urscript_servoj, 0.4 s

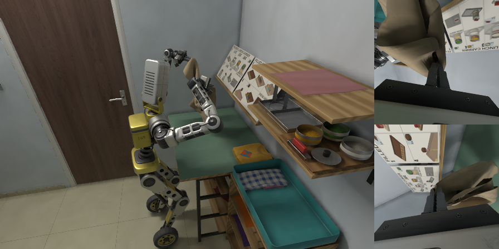R joints 109 25 -59 111 65 -82 -27, 445 22 1276, 77 50 -39, -39 -11 -91, 4. L joints 92 62 -17 88 108 -87 -29, 416 320 1380, 67 -71 -19, 72 58 38, 4. Torso joints 364. Base. Camera -101 -1217 1826, 24 81 -53, 95 -31 -5
servoj([1.9035, 0.4367, -1.0340, 1.9409, 1.1363, -1.4242, -0.4762]) # right
rq_move(247) # right
servoj([1.6096, 1.0785, -0.3045, 1.5322, 1.8930, -1.5116, -0.5020]) # left
rq_move(246) # left
set_torso([0.364])
set_base([0.000, 0.000, 0.0000])

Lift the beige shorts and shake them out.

servoj([2.1292, 0.4250, -1.0804, 1.8307, 1.1570, -1.5500, -0.6287]) # right
rq_move(243) # right
servoj([1.2516, 1.2025, -0.1492, 1.7054, 1.9911, -1.3952, -0.7004]) # left
rq_move(255) # left
set_torso([0.366])
set_base([0.000, 0.000, 0.0001])
